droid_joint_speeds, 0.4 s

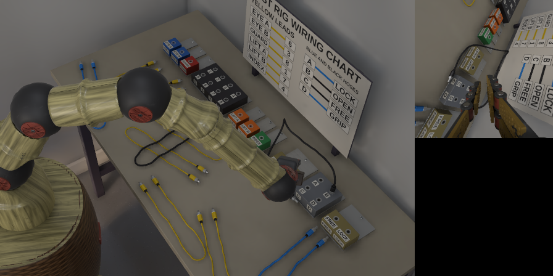R joints 12 32 32 75 69 48 -40, 760 40 188, 37 64 -68, 27 63 73, 13. Torso joints 312. Base. Camera 354 -866 1502, 11 62 -78, 99 -17 1

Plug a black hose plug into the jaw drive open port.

[-0.15, 0.02, -0.06, -0.11, -0.59, -0.02, -0.40, 0.90, 0.000, 0.000, 0.000, 0.000]
